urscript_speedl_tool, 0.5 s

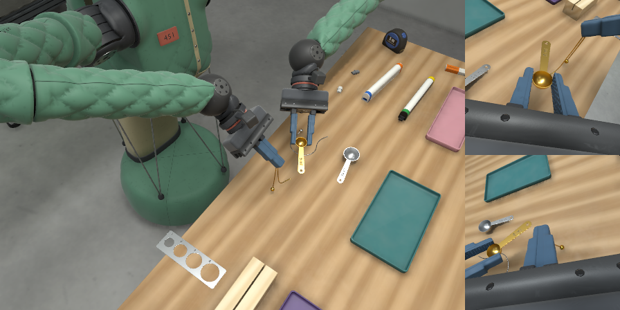R 106 667 506, 70 61 -37, -57 17 -81, 0. L 174 694 592, -8 54 -84, -100 0 9, 27. Camera 782, 1 79 62, 100 -1 0

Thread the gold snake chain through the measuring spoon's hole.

speedl(in_tool([0.046, -0.009, -0.036, 0.04, 0.00, 0.06]), a=5) # right
rq_move(254) # right
speedl(in_tool([0.000, 0.000, -0.001, 0.00, 0.00, 0.00]), a=5) # left
rq_move(255) # left
